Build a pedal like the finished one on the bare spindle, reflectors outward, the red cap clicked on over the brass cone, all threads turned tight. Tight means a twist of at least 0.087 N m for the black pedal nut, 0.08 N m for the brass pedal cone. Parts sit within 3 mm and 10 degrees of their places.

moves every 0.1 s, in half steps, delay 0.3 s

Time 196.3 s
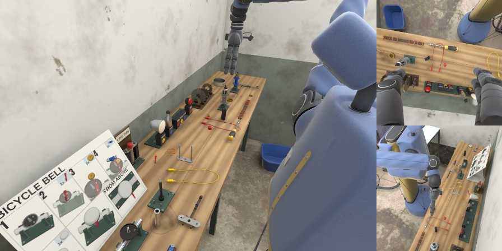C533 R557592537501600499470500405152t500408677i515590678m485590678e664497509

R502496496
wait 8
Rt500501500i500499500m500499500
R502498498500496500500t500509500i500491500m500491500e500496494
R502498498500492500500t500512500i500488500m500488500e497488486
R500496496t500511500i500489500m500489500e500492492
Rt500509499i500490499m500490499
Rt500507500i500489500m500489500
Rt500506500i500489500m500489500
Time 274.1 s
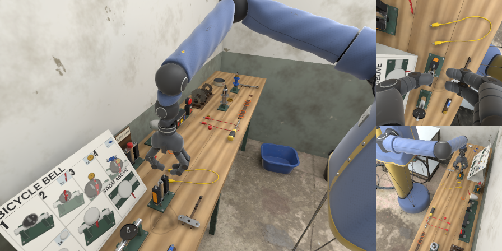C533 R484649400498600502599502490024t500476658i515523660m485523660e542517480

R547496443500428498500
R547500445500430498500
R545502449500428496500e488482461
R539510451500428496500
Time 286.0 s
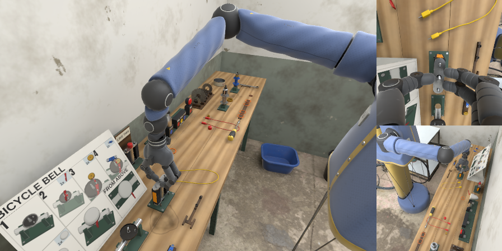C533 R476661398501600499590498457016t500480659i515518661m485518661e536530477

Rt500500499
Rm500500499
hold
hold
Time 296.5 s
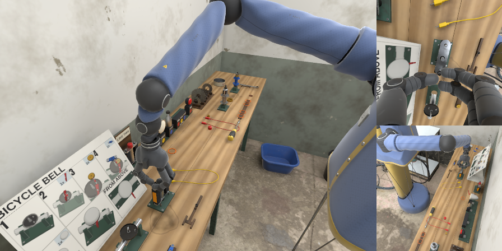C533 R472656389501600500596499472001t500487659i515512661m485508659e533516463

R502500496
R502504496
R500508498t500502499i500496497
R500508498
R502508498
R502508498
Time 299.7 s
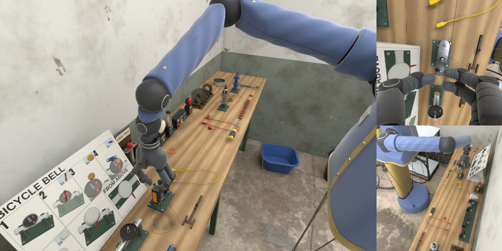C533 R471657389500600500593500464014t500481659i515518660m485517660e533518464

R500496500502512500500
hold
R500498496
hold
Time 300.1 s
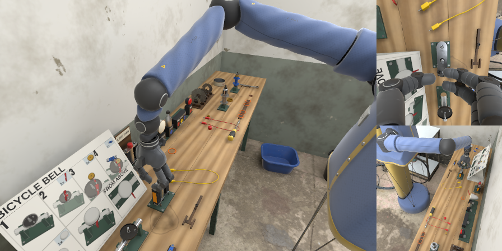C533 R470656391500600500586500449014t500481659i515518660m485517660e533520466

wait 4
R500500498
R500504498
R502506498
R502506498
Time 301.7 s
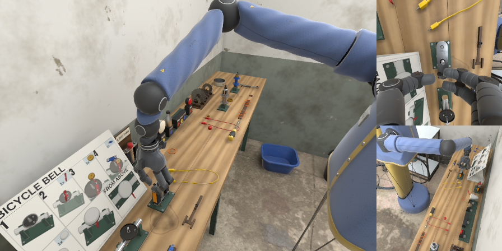C533 R470659391500600500585500447014t500481659i515518660m485517660e532523466

hold
Rt500506500i500495500m500495500
hold
Rt500506500i500495500m500495500
Rt500504500i500495500m500495500
Rt500504500i500495500m500495500
Rt500504500i500495500m500495500
Rt500500499i500499499m500500499
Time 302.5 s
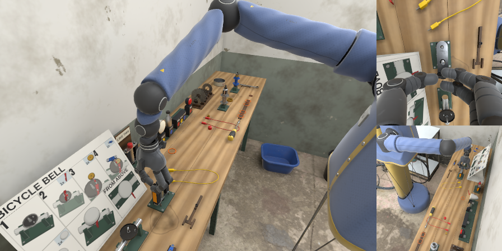C533 R470659391500600500585500447003t500487659i515513660m485512660e532523466

R502498496t500500498i500498497m500500499
hold
Rt500503499i500496498m500498500
hold
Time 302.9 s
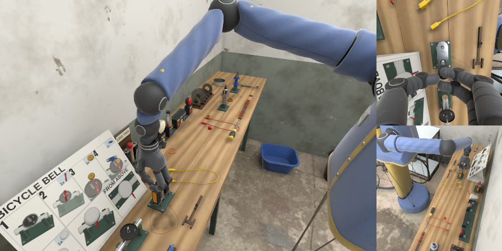C533 R470659391500600500585500447000t500489659i515511662m485508660e532523466

hold
hold
hold
hold
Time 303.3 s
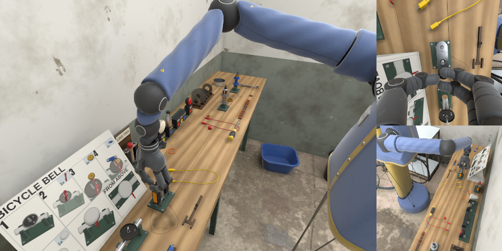C533 R470659391500600500585500447000t500490658i515511661m485507659e532523466

Ri500499500
Rm500499500
hold
hold
Ri500501500m500501500
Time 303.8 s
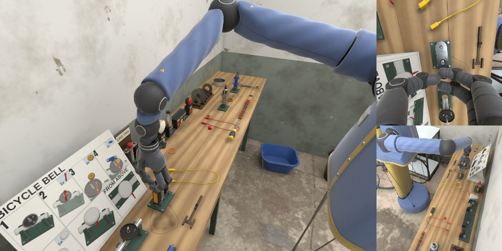C533 R470659391500600500585500447000t500491658i515507659m485507659e532523466

Rt500496500i500505500m500505500
Rt500492501i500509501m500509501
Rt500491501i500510501m500510500
Ri500507501
Rm500504500
hold
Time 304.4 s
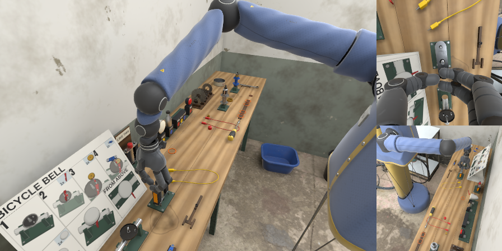C533 R470659391500600500585500447000t500488658i515510659m485510660e532523466

hold
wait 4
R502484498
R500472498500502500500e506482504
R500476498500510500500
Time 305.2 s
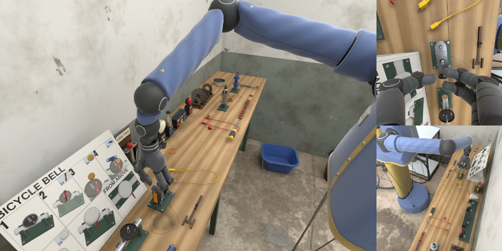C533 R470659391500600500585500447013t500482659i515517660m485517660e532523466

R502486496500522500500
R500494496500538500500
R498498498500552500500
R500498498500560500500
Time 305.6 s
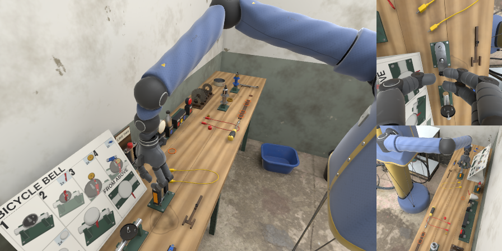C533 R470655391500600500583500444013t500482659i515517660m485517660e533520466

R500496498500566500500e499524508
R500498498500568500500
R498498498500564500500
R498498498500558498500
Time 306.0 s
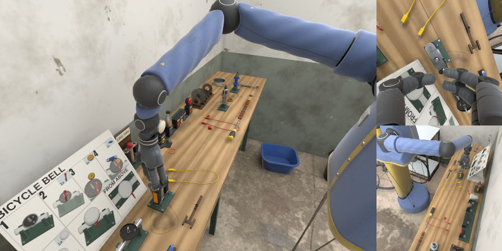C533 R470655391500600500557500418013t500482659i515517660m485517660e533524469

R500498496500552498500e496518498
R502500498502542500500e498496494
R500498496502534500500e497482488
R500496496500524500500
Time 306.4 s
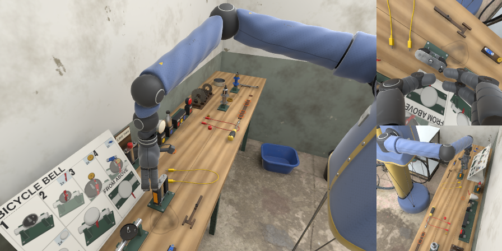C533 R469655391500600499506499400013t500482659i515517660m485517660e533530471

R500498498500516500500
R502498500500508500500
hold
hold
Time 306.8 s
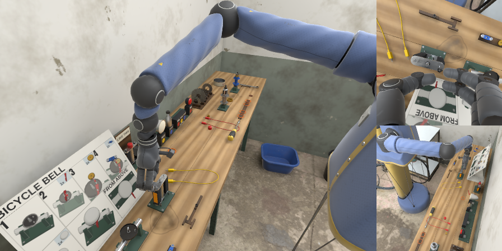C533 R469655391500600500483500401013t500482659i515517660m485517660e533528469

hold
hold
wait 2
R500498498
hold
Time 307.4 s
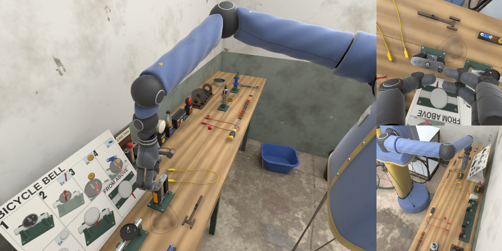C533 R469655391500600500480500402013t500482659i515517660m485517660e533528470

R500500496
R500506496
R502510498
R502510498
R500508498e498502496
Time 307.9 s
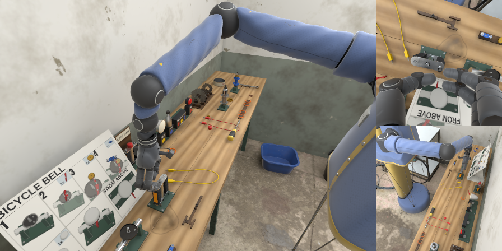C533 R469655391500600500480500402013t500482659i515517660m485517660e533528470

R500508496e498506498
R500508496e498510500
R502510498
R502506498
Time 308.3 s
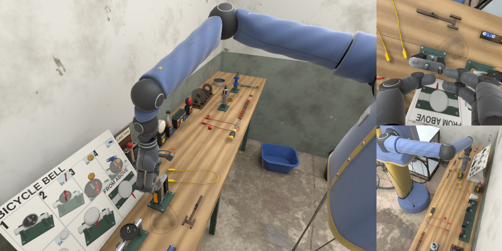C533 R469658391500600500480500402013t500482659i515517660m485517660e533530469

hold
hold
hold
R500498498
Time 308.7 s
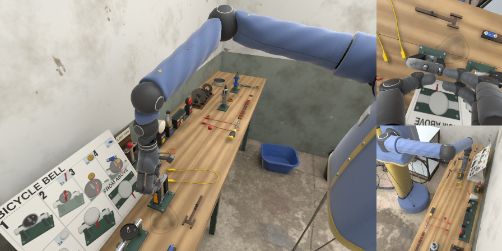C533 R469660391500600500480500402013t500482659i515517660m485517660e532531469

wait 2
Rt500505500i500495500m500496500
Rt500506500m500495500
Rt500506500i500495500
Rt500504500i500494500m500495500
Rt500503500i500495500m500495500
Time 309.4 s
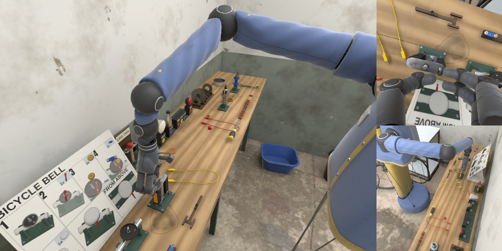C533 R469660391500600500480500402010t500484659i515516660m485516660e532531469

Rt500498499i500499499m500495500
Rt500500499i500498498m500500499
Rt500502497i500497497m500500499
hold
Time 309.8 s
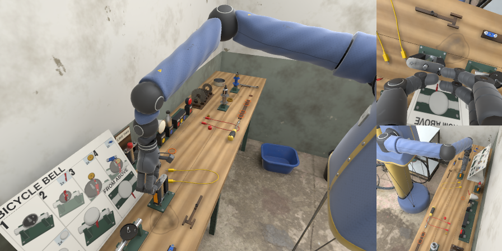C533 R469660391500600500480500402001t500487660i515512662m485510660e532531469

Rt500503499
hold
Ri500496498
hold
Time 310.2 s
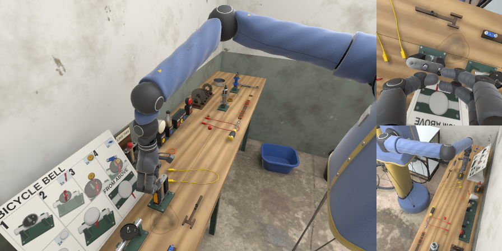C533 R469660391500600500480500402001t500487658i515512661m485509659e532531469

hold
hold
hold
R500492498
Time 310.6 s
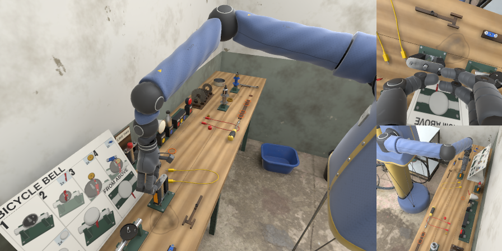C533 R469660391500600500480500402001t500487659i515512661m485509659e532531469

R500486498
R500480498
R500478498
R500484496
R500494496
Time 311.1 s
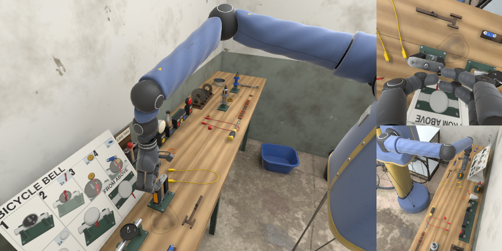C533 R469658391500600500480500402001t500487659i515512661m485509659e532530469

hold
hold
R502486496500492500500
R504474494500482500500
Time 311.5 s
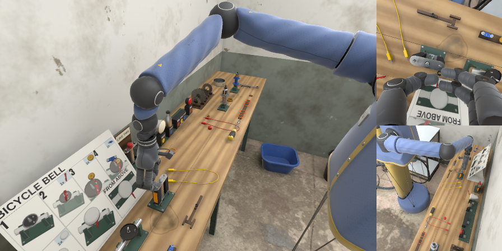C533 R468656391500600500480500402001t500487659i515512661m485509659e533529469

R506476494500462500500
R506486494500444500500e501470488
R505490492500434500500
R507490492500432500500
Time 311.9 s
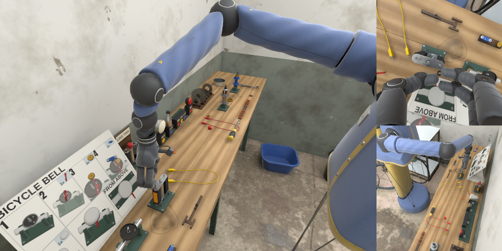C533 R469653391500600500490500400001t500487659i515512661m485509659e533526469

R507488492500430502500
R507490492500430502500e501468484
R507490492500432500500e499466476
R507490492500432500500
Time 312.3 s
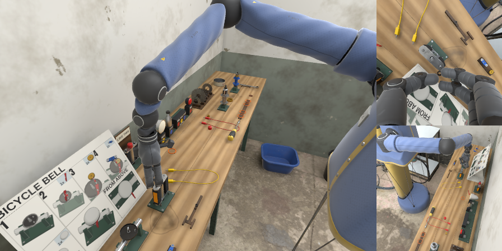C533 R470651390500600500540500408001t500487659i515512661m485509659e534519467

R505490492500440500500
R504492494500448500500
R504492494500456500500
R504494494500464500500
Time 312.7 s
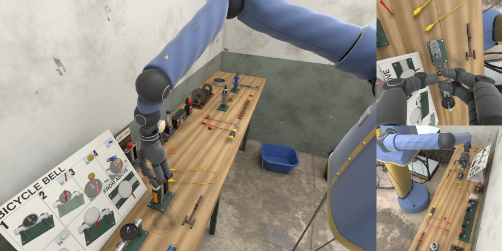C533 R471649389500600500581500441001t500487659i515512661m485509659e534511463

R504496496500474502500
R504496496500484502500
R502496496500492500500
hold
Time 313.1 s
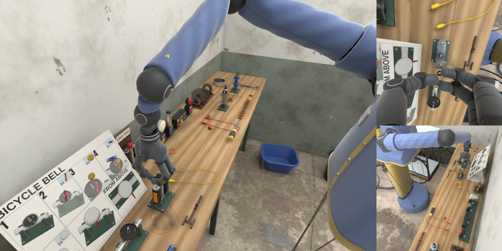C533 R472648388500600500594499467001t500487659i515512661m485509659e535507461

hold
hold
hold
hold
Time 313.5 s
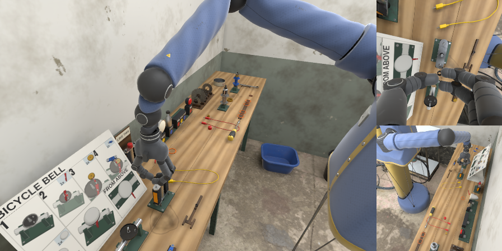C533 R472648388500600500597500475001t500487659i515512661m485509659e535506460

hold
R502512500
R502526502e492518497
R502530500
R502524500
R502522500
R502516498
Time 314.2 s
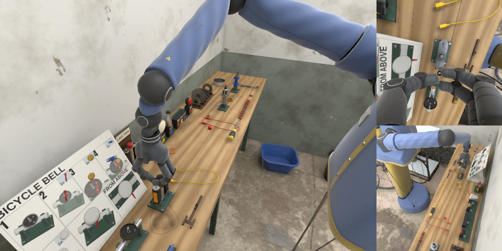C533 R472651388500600500597500475001t500487659i515512661m485509659e534508460

R502508496
hold
hold
hold
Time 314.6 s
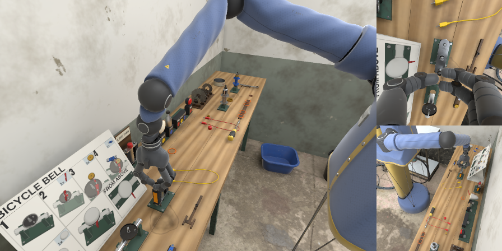C533 R472656389500600500597500475001t500487659i515512661m485509659e533511460

hold
R500498498
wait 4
R502498498
R502502498
R500506498
R500508498
R502508498
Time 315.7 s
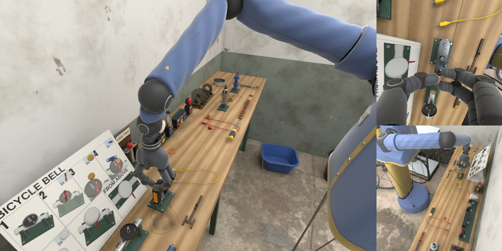C533 R472656388500600500597500475001t500487659i515512661m485509659e533512460

R502508498
R502508496
hold
R502498498
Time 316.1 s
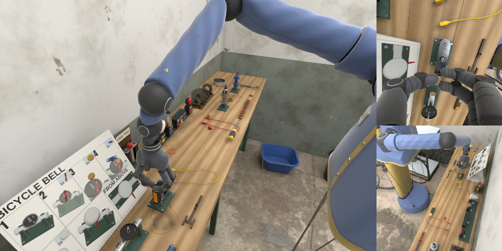C533 R472658389500600500597500475001t500487659i515512661m485509659e532513460

hold
hold
hold
hold
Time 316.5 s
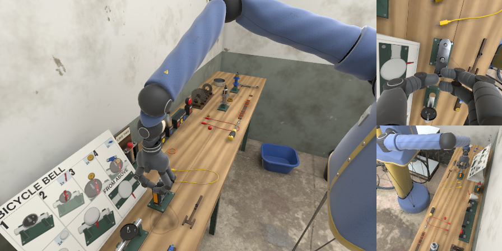C533 R472659389500600500597500475001t500488659i515512660m485509659e532514460

hold
R496494500502542500500
R492492502502586500500t500504497i500495498m500499499
R492492502500598500500t500505497i500494497m500497499e499542524
R496494502500598500500i500493497e499538520
R498494502500598500500t500506497
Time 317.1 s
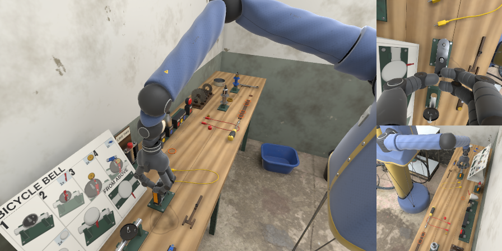C533 R472659389500600500593500462000t500488659i515512661m485509659e532515461

R500496502500596498500m500498499
R500498502500570498500t500503498i500496498m500499500
R500498500502530500500t500500499i500500499m500501500e498510500
R500496494502482500500t500498500i500502500m500503501
